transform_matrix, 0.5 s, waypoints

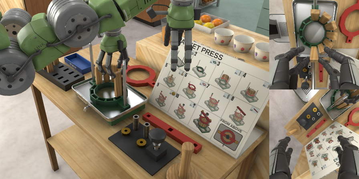R 570 -331 344, 0 1 -100, 64 77 1, 126, tips 18 -74 147, 18 74 147, -18 74 147, -18 -74 147. L 536 -78 184, 1 -1 -100, 100 -3 1, 53, tips 18 34 147, 18 -34 147, -18 -18 150, -18 19 150. Base. Camera -6 -782 728, 55 60 -58, 74 -67 1
right matrix: -0.769 0.639 0.002 0.570 0.639 0.769 0.005 -0.331 0.002 0.005 -1.000 0.344; gripper: 0.126; thumb: 0.018 -0.074 0.147; index: 0.018 0.074 0.147; middle: -0.018 0.074 0.147; ring: -0.018 -0.074 0.147
left matrix: 0.030 1.000 0.005 0.536 1.000 -0.030 -0.010 -0.078 -0.010 0.006 -1.000 0.184; gripper: 0.053; thumb: 0.018 0.034 0.147; index: 0.018 -0.034 0.147; middle: -0.018 -0.018 0.150; ring: -0.018 0.019 0.150
base: 0.000 0.000 0.000

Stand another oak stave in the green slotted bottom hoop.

right matrix: -0.769 0.639 0.003 0.570 0.639 0.769 0.006 -0.331 0.001 0.006 -1.000 0.344
left matrix: 0.035 0.999 0.014 0.536 0.999 -0.035 0.003 -0.077 0.004 0.014 -1.000 0.161; index: 0.018 -0.035 0.147; middle: -0.018 -0.005 0.146; ring: -0.018 0.005 0.146
